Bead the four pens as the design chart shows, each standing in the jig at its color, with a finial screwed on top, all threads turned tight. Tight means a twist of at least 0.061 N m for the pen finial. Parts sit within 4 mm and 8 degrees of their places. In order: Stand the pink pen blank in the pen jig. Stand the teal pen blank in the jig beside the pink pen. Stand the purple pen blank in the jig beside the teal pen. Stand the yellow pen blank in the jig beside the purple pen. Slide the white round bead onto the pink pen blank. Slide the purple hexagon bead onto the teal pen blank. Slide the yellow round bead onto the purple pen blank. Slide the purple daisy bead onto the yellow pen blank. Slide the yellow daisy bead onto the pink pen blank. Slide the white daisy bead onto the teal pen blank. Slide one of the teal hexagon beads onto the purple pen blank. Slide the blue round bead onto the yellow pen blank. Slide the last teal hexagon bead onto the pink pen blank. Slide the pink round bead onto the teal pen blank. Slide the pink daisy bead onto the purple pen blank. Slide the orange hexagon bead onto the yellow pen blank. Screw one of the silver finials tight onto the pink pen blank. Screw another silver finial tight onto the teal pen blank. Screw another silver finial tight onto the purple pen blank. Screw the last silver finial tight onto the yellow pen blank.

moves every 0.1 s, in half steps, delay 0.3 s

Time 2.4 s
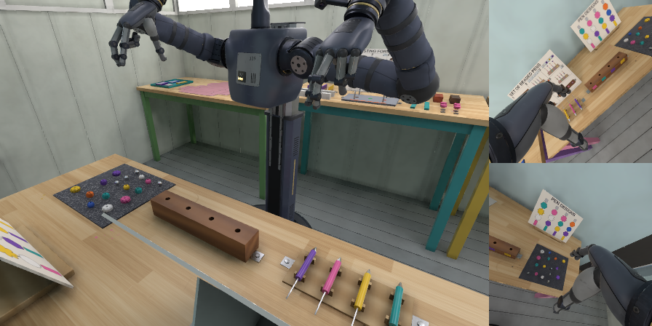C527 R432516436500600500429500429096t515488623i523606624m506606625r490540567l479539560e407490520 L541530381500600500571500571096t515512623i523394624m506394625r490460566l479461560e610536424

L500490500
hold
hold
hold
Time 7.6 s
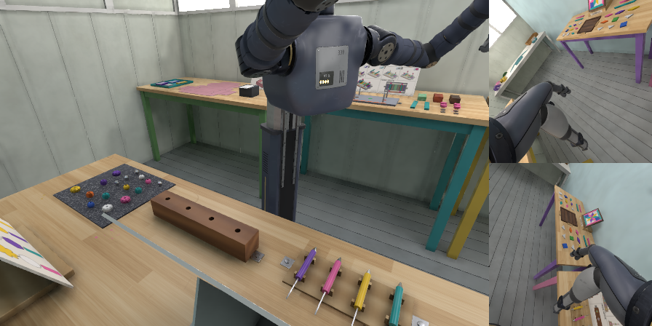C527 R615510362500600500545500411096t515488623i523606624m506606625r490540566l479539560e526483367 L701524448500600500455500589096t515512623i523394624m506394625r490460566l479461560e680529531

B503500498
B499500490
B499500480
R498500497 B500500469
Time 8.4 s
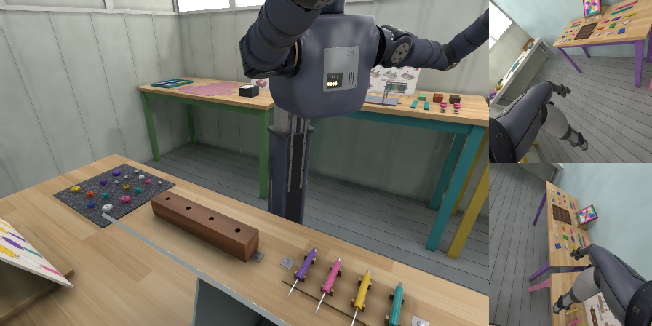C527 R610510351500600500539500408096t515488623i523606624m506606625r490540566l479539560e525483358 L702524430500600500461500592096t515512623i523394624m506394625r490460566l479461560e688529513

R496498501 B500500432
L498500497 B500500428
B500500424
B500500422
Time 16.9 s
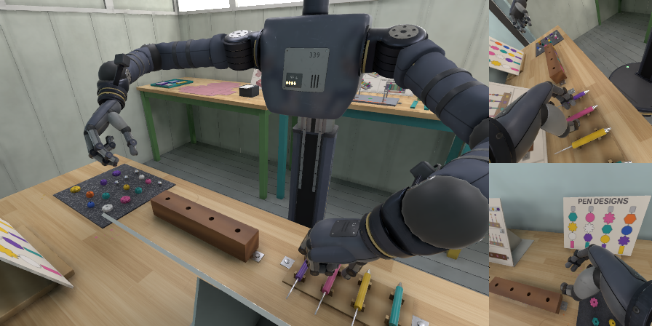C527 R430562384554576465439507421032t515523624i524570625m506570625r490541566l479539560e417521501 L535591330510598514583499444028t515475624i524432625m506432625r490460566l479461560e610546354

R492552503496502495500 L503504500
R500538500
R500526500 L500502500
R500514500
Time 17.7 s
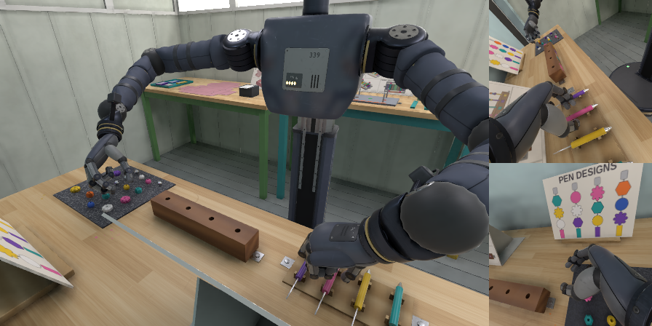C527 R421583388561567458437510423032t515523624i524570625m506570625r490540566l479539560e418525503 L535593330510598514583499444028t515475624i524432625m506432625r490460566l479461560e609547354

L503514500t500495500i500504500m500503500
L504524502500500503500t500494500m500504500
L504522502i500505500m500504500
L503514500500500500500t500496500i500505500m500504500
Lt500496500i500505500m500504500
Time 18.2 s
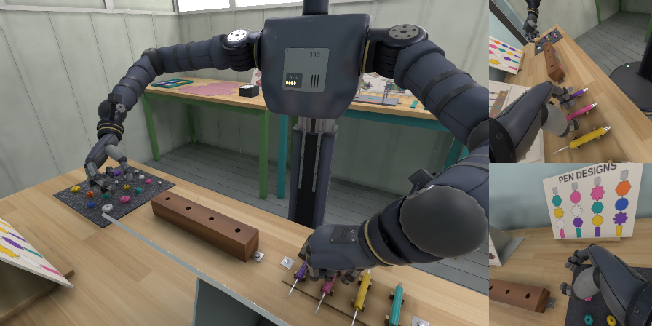C527 R421583388561567458437510423032t515523624i524570625m506570625r490540566l479539560e418525503 L535595330510598514583500444024t515473624i524434625m506433625r490460566l479461560e610547355

Lt500496500i500505500m501504500
Lt500496500i500505500m501504500
Lt500496500i500505500m500504500
L500500500t500501500i500501500m500505500
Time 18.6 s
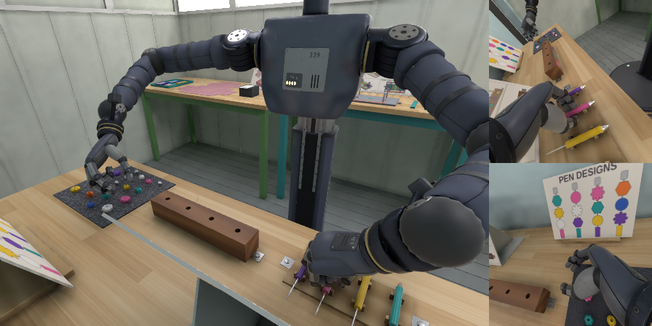C527 R421583388561567458437510423032t515523624i524570625m506570625r490540566l479539560e418525503 L536598330510599514583500444013t515467624i524440625m506439625r490460566l479461560e610549355

Lt500498499i500502499m499500500
Lt501493498i499504499m500501499r500500499l500500499
Lt501487496i499506498m500503498r500500497l501500497
L500496500t501486495i498508497m500506497
L500490500t501487496r500500497l501499497
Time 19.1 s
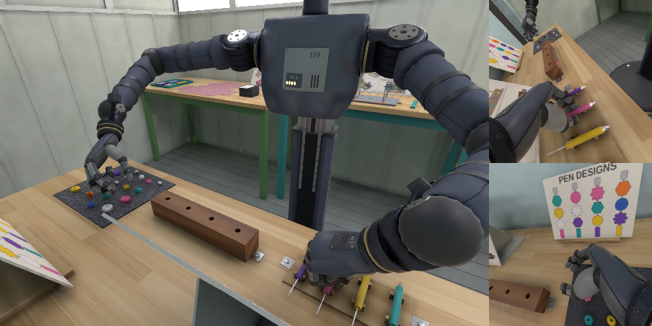C527 R421583388561567458437510423032t515523624i524570625m506570625r490540566l479539560e418525503 L535598330509599514583500444009t515466625i524442626m507442626r490460566l479461560e610549355

L500476500r500500497l501500497
L501466502498500501500r500500497l500500498
L500462503489498508500r500500497l500500498
L498462507482498516500
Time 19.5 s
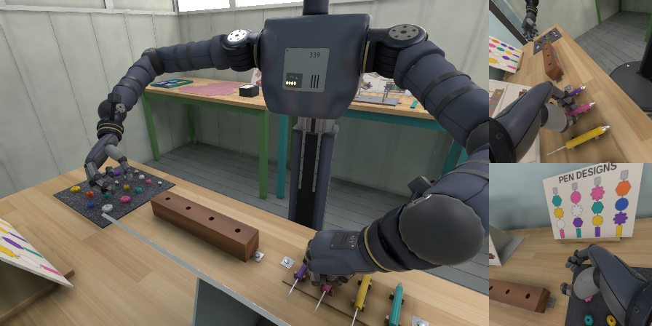C527 R421583388561567458437510423032t515523624i524570625m506570625r490540566l479539560e418525503 L535597330510599514583500444006t515464624i524443626m507442625r490460563l479461557e610548355

L492464513477498519500r500499497l500499498
L483466518474498522500e547492510
L477470522472498523500
L475474523472496523500r499499498l500499498
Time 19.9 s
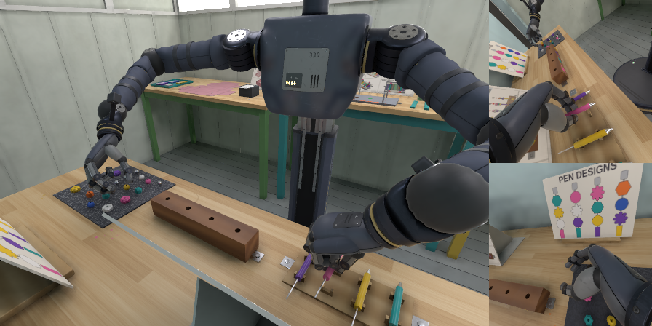C527 R421583388561567458437510423032t515523624i524570625m506570625r490540566l479539560e418525503 L535589330503600507583501445006t515464624i524443625m507442625r491460560l479460554e615547356

L472480526473496525500
L471482524473498525500
L469486525472498523500r500498499
L467488527472496523500
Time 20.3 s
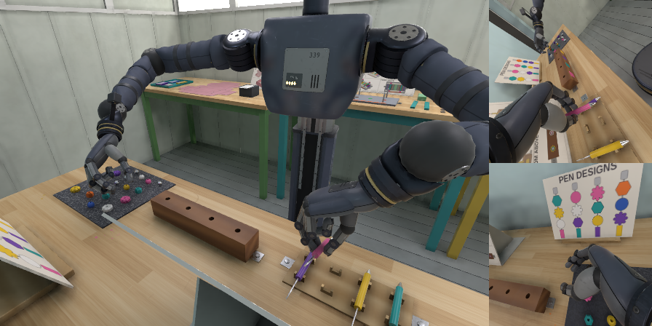C527 R421583388561567458437510423032t515523624i524570625m506570625r490540566l479539560e418525503 L530583333489599488584503446006t515464624i524443625m507442625r491459558l479460552e625546358

L469488528472498523500
L470488527472498523500
L469488525473498525500
L467490527473498525500
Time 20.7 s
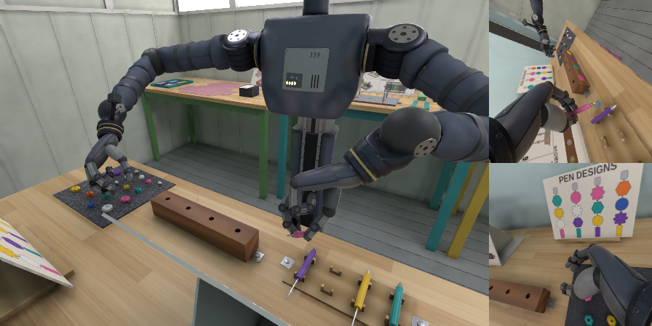C527 R421583388561567458437510423032t515523624i524570625m506570625r490540566l479539560e418525503 L522578339471589464585507447006t515464624i524443625m507442625r490457556l478459551e630548361

L467490527472496523500
L466492525472496523500
L465494523472498523500
L465496523472498523500
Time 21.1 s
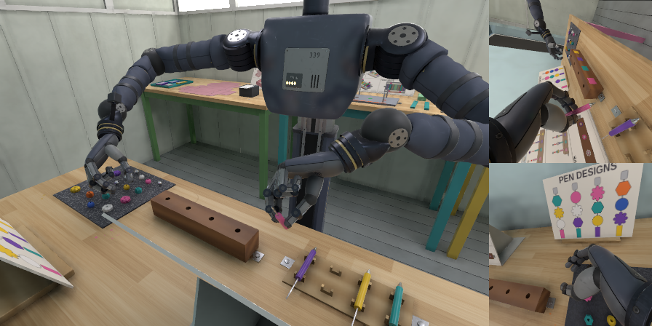C527 R421583388561567458437510423032t515523624i524570625m506570625r490540566l479539560e418525503 L514575344457573446584511447006t515464624i524443625m507442625r490457556l478459551e632553365

L466498521474498522500
L466504518477498519500
L468510514481498514500
L472514509487498510500
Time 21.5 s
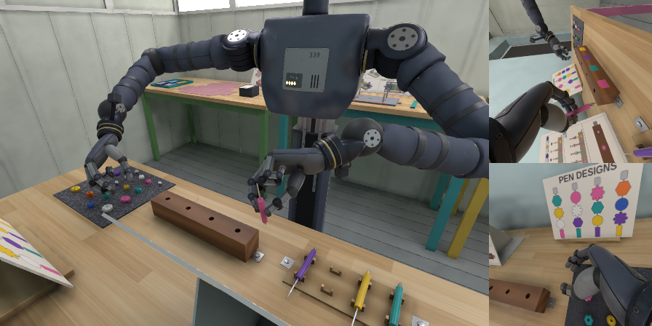C527 R421583388561567458437510423032t515523624i524570625m506570625r490540566l479539560e418525503 L506573349447551432583514446006t515464624i524443625m507442625r490457556l478459551e628564371

L475516503494498505500
L481516502
L488510501
hold
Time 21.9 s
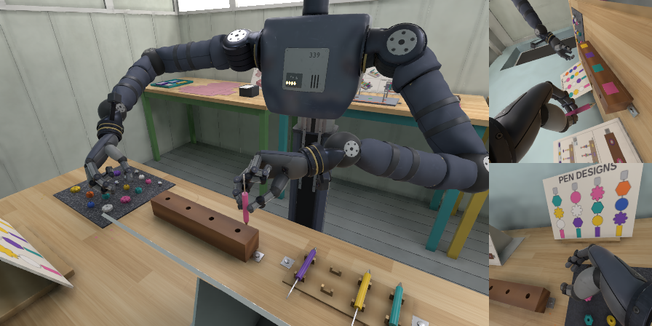C527 R421583388561567458437510423032t515523624i524570625m506570625r490540566l479539560e418525503 L499573351444536426582516445006t515464624i524443625m507442625r490457556l478459551e623575378

hold
hold
L501502502501500502500
L500506503504500505500
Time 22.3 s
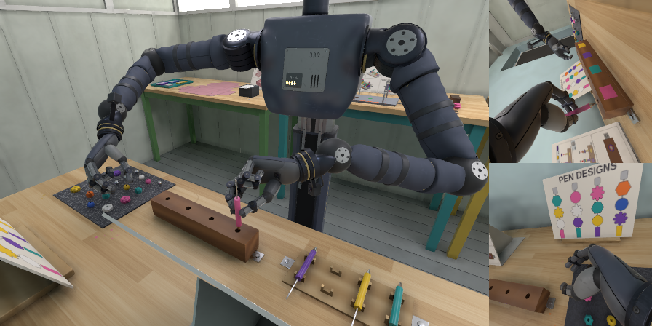C527 R421583388561567458437510423032t515523624i524570625m506570625r490540566l479539560e418525503 L496576352444534425582516446006t515464624i524443625m507442625r490457556l478459551e620578380

L498510501504498509500
L500510500
L501510504501500502500
L501510504
L499510506
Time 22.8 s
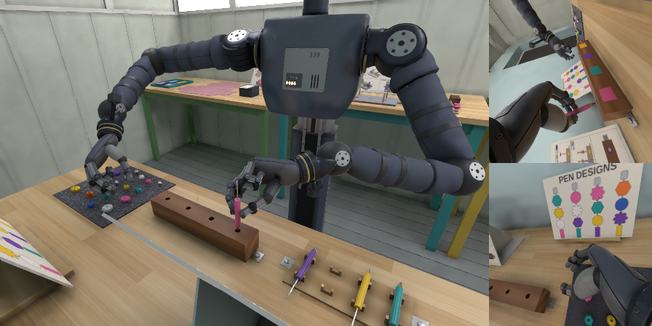C527 R421583388561567458437510423032t515523624i524570625m506570625r490540566l479539560e418525503 L495577352443533425582520446006t515464624i524443625m507442625r490457556l478459551e620580382

L499510506
L498508504
L500506503
L502504499
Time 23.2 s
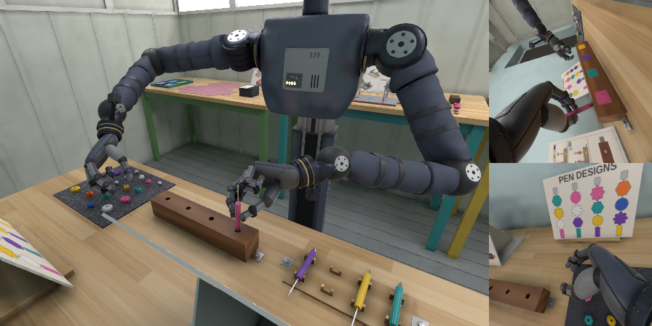C527 R421583388561567458437510423032t515523624i524570625m506570625r490540566l479539560e418525503 L495579353443533425582521447006t515464624i524443625m507442625r490457556l478459551e620581384

L502502493
L501500492
L501500492
L502500496497500500500
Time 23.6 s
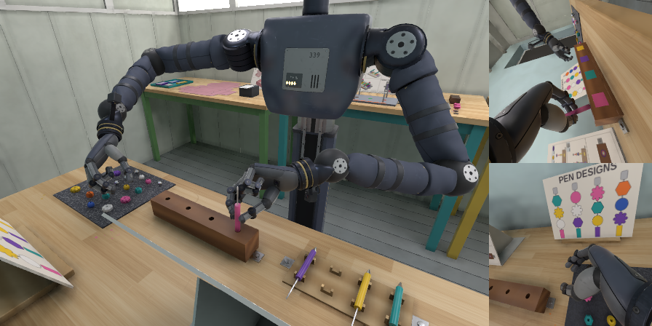C527 R421583388561567458437510423032t515523624i524570625m506570625r490540566l479539560e418525503 L495581353443533425582521446006t514464624i524443625m507442625r490457556l478459551e620581385

L500502503492500499500
L499504508483500498500
L498506511480500497500
L498506511480500497500
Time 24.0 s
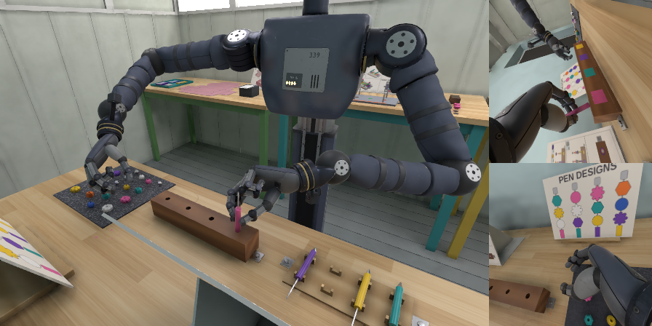C527 R421583388561567458437510423032t515523624i524570625m506570625r490540566l479539560e418525503 L496581352443533425582520446006t515464624i524443626m507442625r490457556l478459551e620581384

L497506510482500496500
L499508508485500496500
L500510507489500498500
L500510503
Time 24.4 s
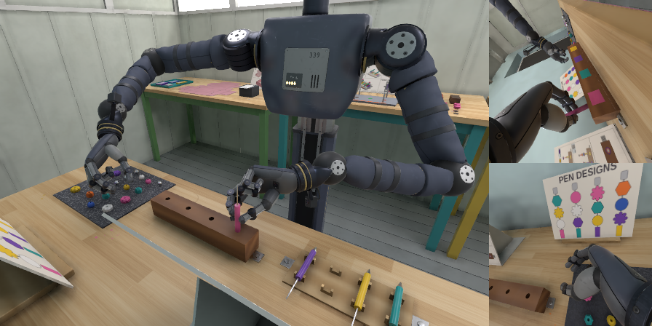C527 R421583388561567458437510423032t515523624i524570625m506570625r490540566l479539560e418525503 L495582354443525422582513444006t515464624i524443625m507442625r490457556l478459551e620583387

L500510500
L500510500
L500510500
L500510500
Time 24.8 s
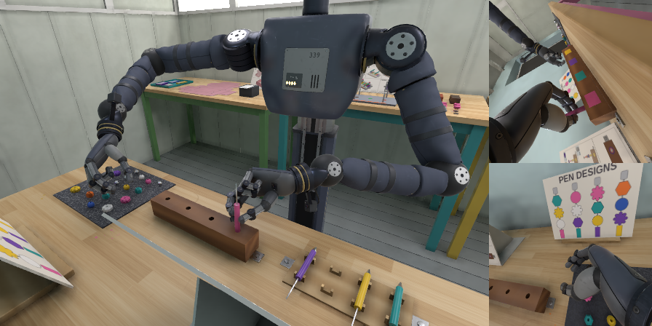C527 R421583388561567458437510423032t515523624i524570625m506570625r490540566l479539560e418525503 L495583355444518420582505443006t515464624i524443625m507442625r490457556l478459551e620585389

L500510500
hold
hold
hold
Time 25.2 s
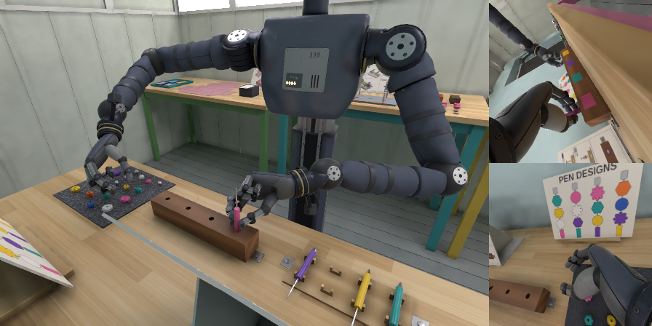C527 R421583388561567458437510423032t515523624i524570625m506570625r490540566l479539560e418525503 L495586355444518419582505443006t515464624i524443625m507442625r490457556l478459551e620585390

Lt501493498i499504499m499504498
Lt500499500i500501500m500501500
L500502500t500501500i500499500m500499500
L502502503t500502500i500497500m500497500
L510500513t500503500i500496500m500496500
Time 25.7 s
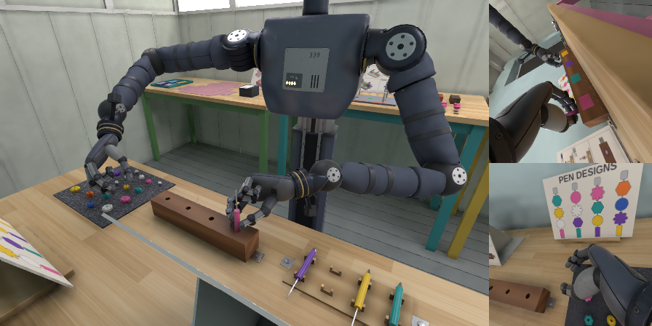C527 R421583388561567458437510423032t515523624i524570625m506570625r490540566l479539560e418525503 L495587355444518420582505443007t515464624i523443626m506442625r490457556l478459551e620585391

L521496524502500499500t500506500i500493500m500494500r500501501l500501501
L533488531508500494500t500508500i500492500m500493500r500501502l501502503
L542478523516500488500r500502506l500501505
L548466507522500483500r500501504l500501503
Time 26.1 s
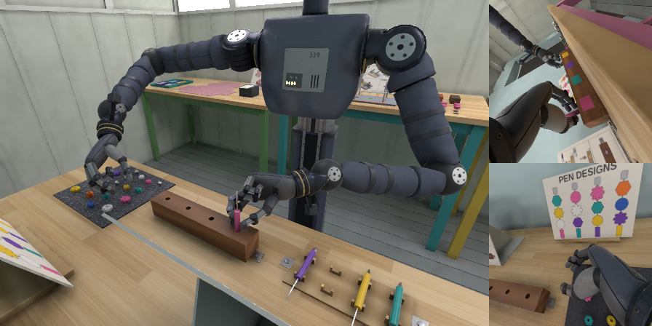C527 R421583388561567458437510423032t515523624i524570625m506570625r490540566l479539560e418525503 L496587357444519420582505443014t514467625i524439626m506438625r490457556l478459551e621586392

L549458489527500480500r500503504l500500502
L549460476529502479500t501501500r500502503l501500502
L549464469531502477500r500501503
L550474460531500477500l500500502
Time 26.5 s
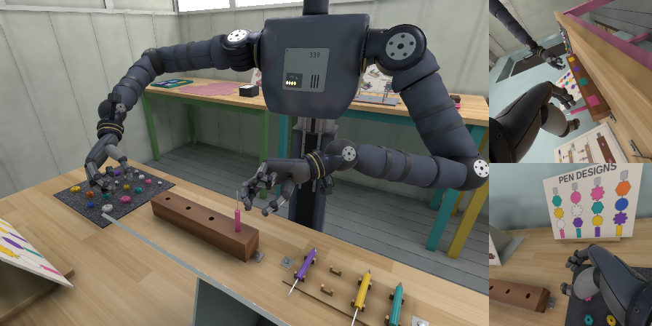C527 R421583389561567458437510423032t515523624i524570625m506570625r490540566l479539560e418525503 L506581361446535423583505444027t514474624i524432626m506432625r490459561l478461555e628580388

L551484455529500479500r500500502l500500502
L549494451531500477500r500499502
L546500451532500479500l500500502
L545504449532502479500
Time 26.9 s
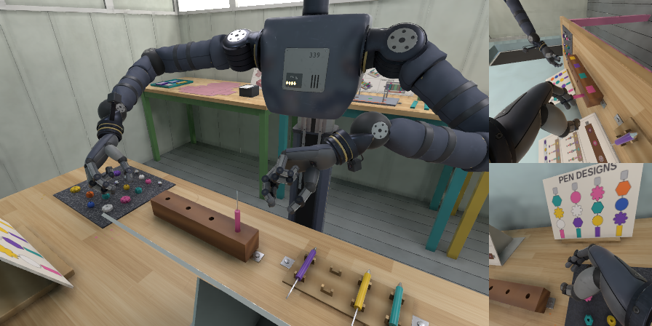C527 R421583388561567458437510423032t515523624i524570625m506570625r490540566l479539560e418525503 L517576354454559434583503444028t515475624i524432626m506432625r490461564l478461557e636561373

L545506449531502477500
L545508449529500479500l501500500
L545508449530500480500
L545508449531500477500
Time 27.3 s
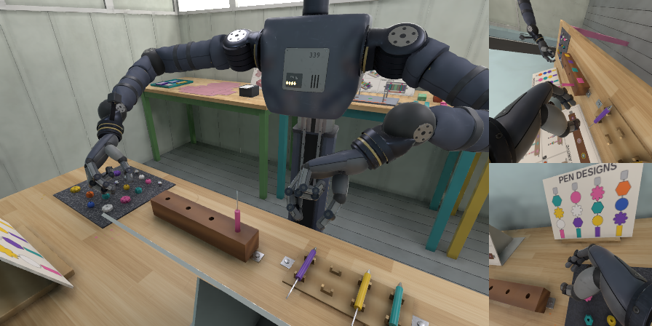C527 R421583388561567458437510423032t515523624i524570625m506570625r490540566l479539560e418525503 L529577343465580451583503445028t515475624i524432626m506432625r490460566l478461560e641547367

L545508449531502477500
L545508449529502479500
L543510448529500479500
L542512449529500479500
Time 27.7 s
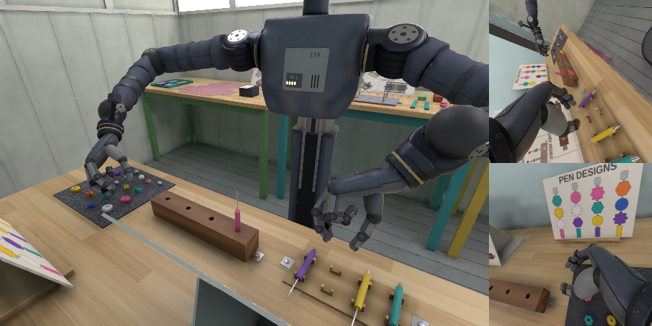C527 R421583388561567458437510423032t515523624i524570625m506570625r490540566l479539560e418525503 L538579334477592469583502445028t515475624i524432626m506432625r490460566l479461560e639543364

L543516451528500477500
L538522454528500477500
L531528462524500479500
L519534476520500483500
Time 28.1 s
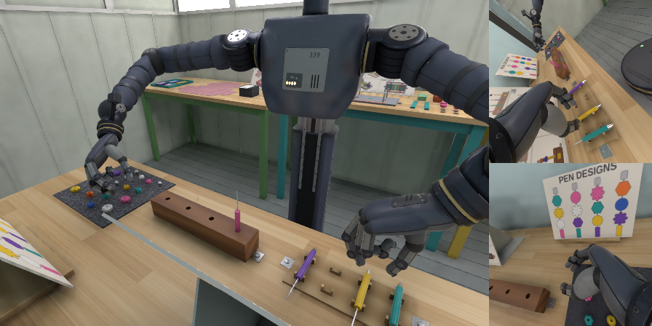C527 R421583388561567458437510423032t515523624i524570625m506570625r490540566l479539560e418525503 L549581323492599491583502444028t515475624i524432626m506432625r490460566l479461560e631542360

L509536488515500486500
L502532496508500491500
L502526499
L500516500
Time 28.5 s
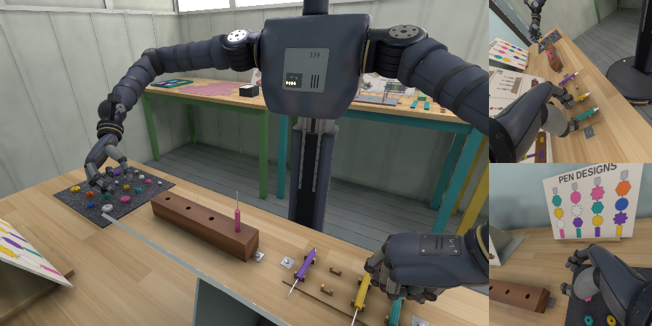C527 R421583388561567458437510423032t515523624i524570625m506570625r490540566l479539560e418525503 L556587316506599511583501444028t515475624i524432626m506432625r490460566l479461560e620542355

hold
hold
hold
hold
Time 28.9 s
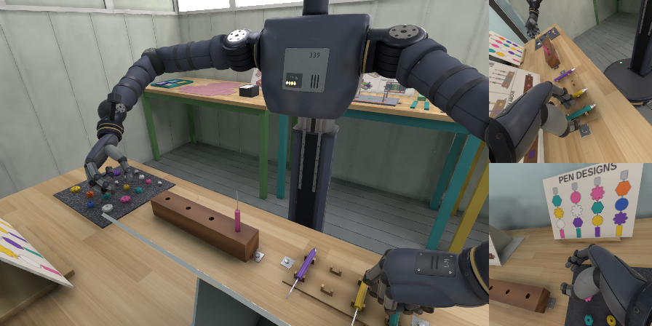C527 R421583388561567458437510423032t515523624i524570625m506570625r490540566l479539560e418525503 L557593316510598515583500444028t515475624i524432626m506432625r490460566l479461560e616543354

L500512500500502500500t500495500i500505500m500504500
L500522500i500506500m500505500
L499522498t500495500i500506500m500505500
L500514497t500495500i500507500m500505500
L500506500t500496500i500506500m500505500
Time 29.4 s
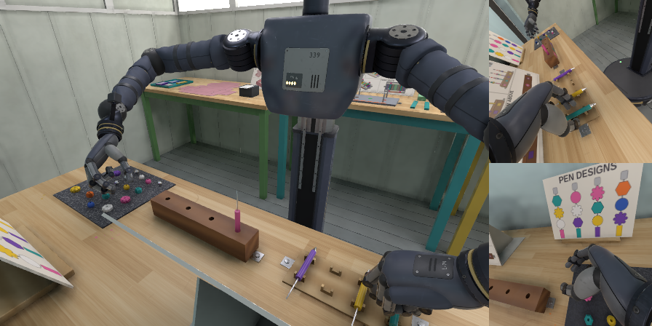C527 R421583388561567458437510423032t515523624i524570625m506570625r490540566l479539560e418525503 L556595316510598515582500443023t515472625i524435626m506434625r490460566l479461560e616544355

Lt500495500i500507499m500505500
Lt500495500i500501499m500505500
Lt499495500m500500499
Lt500497499i499504499m500502499
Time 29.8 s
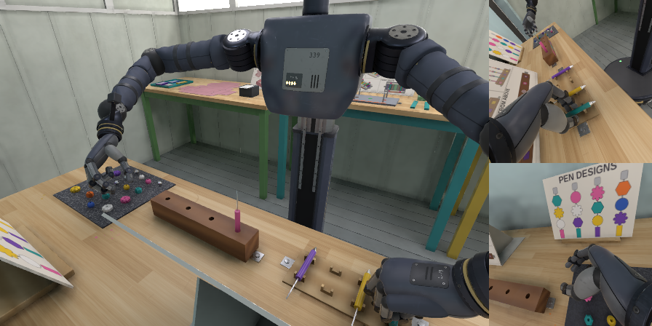C527 R421583388561567458437510423032t515523624i524570625m506570625r490540566l479539560e418525503 L556597315510598515583500444012t515467625i524441626m506440625r490460566l479461560e614545355

Lt500493497i499508498m500504498r500500498l500500499
Lt501490496i498510497m499508497r500500497l500500497
Lt501489496r500500497
L503498500r500500497l501500497
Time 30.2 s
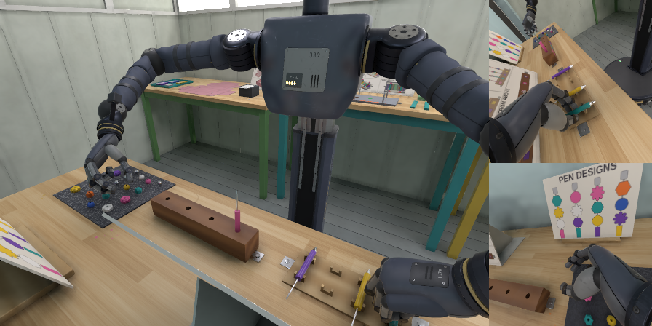C527 R421583388561567458437510423032t515523624i524570625m506570625r490540566l479539560e418525503 L556597315510598515583500444008t515464625i524441626m507441625r490460566l479461559e614545355

L503490500r500500497
L502476499r500500497l501499498
L500462500498500504500r500500497l500500498
L491450512490500510500
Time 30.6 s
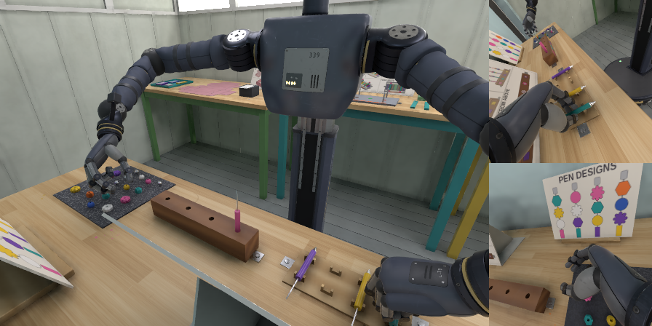C527 R421583388561567458437510423032t515523624i524570625m506570625r490540566l479539560e418525503 L556597316510598515583500444006t515463624i524443626m506442625r490460562l479460556e615545355

L481442524482498516500t501488496m500505498r500499497l500500498e556486511
L467448542477496519500
L452460556474496522500
R500500503 L442474563472498523500r499499499l500499499
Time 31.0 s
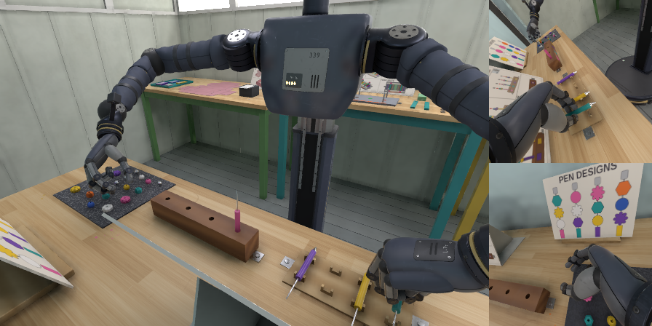C527 R421583388561567458437510423032t515523624i524570625m506570625r490540566l479539560e418525503 L555590316507599511583501444006t515464624i524444626m506443625r491460559l479460554e619543355

R500500500 L439480565473498525500
L440484567473498525500
L442484566473496525500t502488496r500499499l500499499
L442484566473496525500e516506511
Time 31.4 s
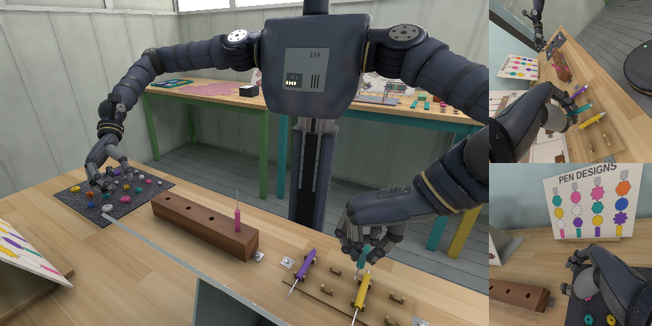C527 R421583389561567458437510423032t515523624i524570625m506570625r490540566l479539560e418525503 L545580327491599491584502445006t515464624i524444625m506443625r490459557l479460552e631543359

L441484564472498523500
L441486564472498523500
L439488565473498525500
L438490564473498525500
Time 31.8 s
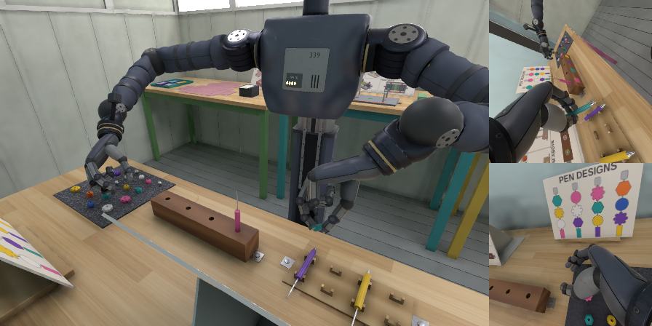C527 R421583388561567458437510423032t515523624i524570625m506570625r490540566l479539560e418525503 L529576342473590467584506447006t515464624i524444626m506443625r490458556l478458551e636545363

L437494562472498523500
L434498559472496523500
L429500555472496523500
L427506549471498524500
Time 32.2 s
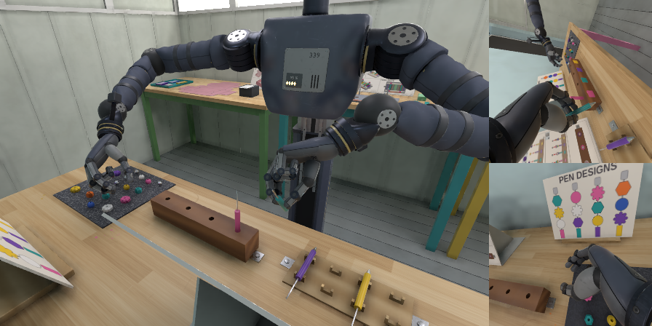C527 R421583388561567458437510423032t515523624i524570625m506570625r490540566l479539560e418525503 L516573354460578451584509447006t515464624i524444626m506443625r490458556l478458551e632551364

L427510542471498524500
L428514524474496522500
L431516504476496521500
R500500500 L447514482481498514500
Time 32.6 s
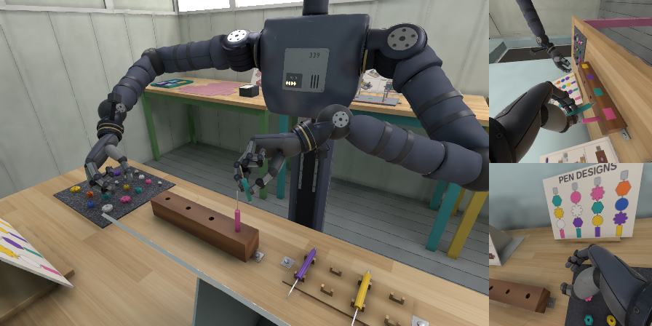C527 R421583388561567458437510423032t515523624i524570625m506570625r490540566l479539560e418525503 L498573367448555434583513446006t515464624i524444626m506443625r490458556l478458551e619568369

L463512467487500510500
L477508465492500506500
L485504474
L493502488
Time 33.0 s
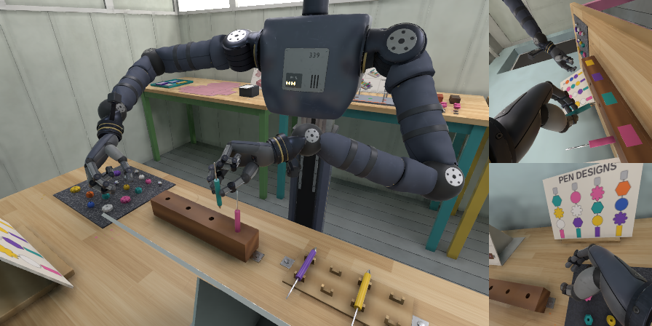C527 R421583389561567458437510423032t515523624i524570625m506570625r490540566l479539560e418525503 L484575366444537426582515445006t515464624i524444626m506443625r490458556l478458551e607580378

hold
L500500500
hold
hold
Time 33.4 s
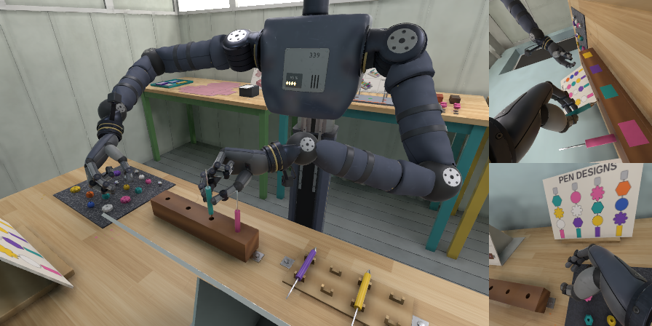C527 R421583388561567458437510423032t515523624i524570625m506570625r490540566l479539560e418525503 L481576361443534425582516445006t515464624i524444626m506443625r490458556l478458551e605580377

L501506502501498502500
L500510503502498503500
L501510504502498503500
L501510504
L501510504
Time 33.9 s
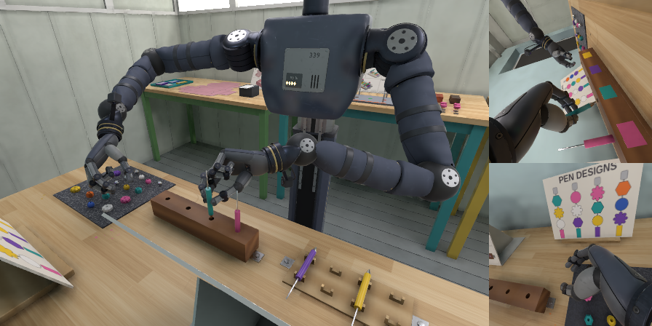C527 R421583388561567458437510423032t515523624i524570625m506570625r490540566l479539560e418525503 L481577362444534425582517446006t515464624i524444626m506443625r490458556l478458551e605580378

L498510504
L499510506
L499510506
L500508503
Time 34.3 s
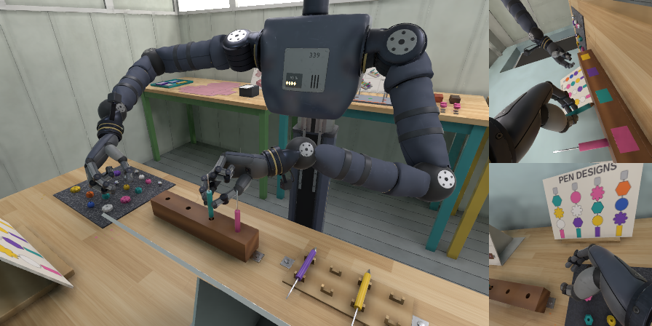C527 R421583389561567458437510423032t515523624i524570625m506570625r490540566l479539560e418525503 L481579362444534425583518446006t515464624i524444626m506443625r490458556l478458551e605582381

hold
L500502497
L502500493
L503500490
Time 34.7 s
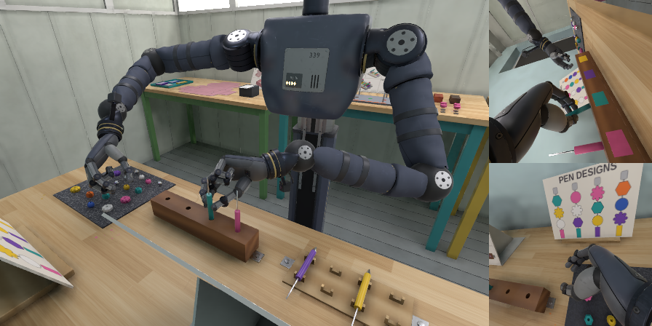C527 R421583389561567458437510423032t515523624i524570625m506570625r490540566l479539560e418525503 L481581363444534425583518447006t515464624i524444625m506443625r490458556l478458551e605583382

L501500492
L502502499494500499500
L499504506488500497500
L497506510483500498500
